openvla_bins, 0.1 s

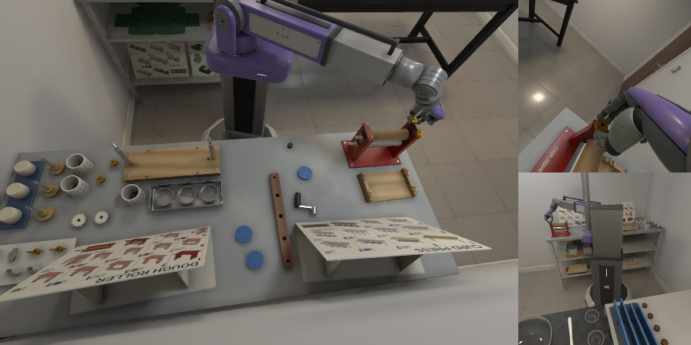R 562 -189 875, -8 43 90, 98 -11 14, 17, tips 15 31 122, 24 63 123, 6 62 122, -8 29 64, -17 31 56. Base. Camera 1705, 7 -43 -90

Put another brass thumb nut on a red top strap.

128 128 128 125 145 165 6 128 128 128 128 128 128 128 128 128 128 128 128 128 128 128 128 128 128
